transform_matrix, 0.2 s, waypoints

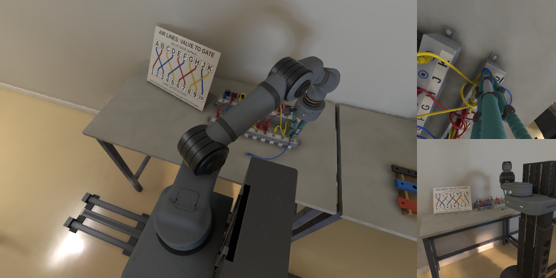R -223 -545 60, 0 0 -100, -95 31 0, 12. Base. Camera -35 104 797, 19 -55 -82, -95 -32 0
matrix: -0.306 -0.952 -0.003 -0.223 -0.952 0.306 -0.002 -0.545 0.002 0.002 -1.000 0.060; gripper: 0.012
base: 0.000 0.000 0.000

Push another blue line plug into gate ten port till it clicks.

matrix: -0.307 -0.952 0.000 -0.224 -0.952 0.307 0.003 -0.545 -0.002 0.001 -1.000 0.048; gripper: 0.000
base: -0.001 0.000 0.000
